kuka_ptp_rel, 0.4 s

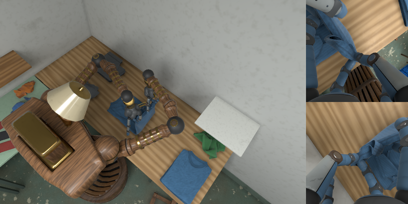R joints 38 110 -89 107 -77 102 146, 629 -181 1081, 0 -30 -95, -21 93 -29, 1, tips 0 -7 175, 116 0 177, 0 13 175, -115 0 177. L joints 13 97 -78 123 -84 80 34, 416 -178 1063, 0 -30 -95, 21 -93 29, 0, tips 0 2 177, 116 0 177, 0 -18 176, -129 0 171. Torso joints 242. Base. Camera -65 -627 2520, 41 27 -87, 64 -77 6

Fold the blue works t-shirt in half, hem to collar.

R: PTP_REL {A1 -13.16, A2 0.54, A3 -4.89, A4 -6.12, A5 0.59, A6 2.88, A7 4.45}
R: GRIP(0.0)
L: PTP_REL {A1 13.08, A2 -4.18, A3 1.99, A4 9.90, A5 -1.21, A6 -3.00, A7 -2.34}
L: GRIP(0.0)
